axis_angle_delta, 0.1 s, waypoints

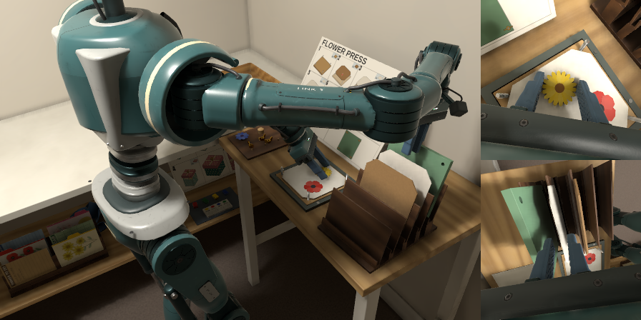R 491 -382 215, -22 1 -98, -97 10 22, 20. L 467 -145 33, 34 -50 -80, -82 -58 1, 48. Base. Camera -261 -784 793, 45 66 -60, 78 -61 -9

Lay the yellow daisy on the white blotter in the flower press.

right position: 0.0 0.0 0.0; rotation: 0.51 0.18 0.84 0.6
left position: 0.0 0.0 0.0; rotation: -0.10 -0.13 0.99 0.9; gripper: 4.5
base: 0.0 0.0 0.0
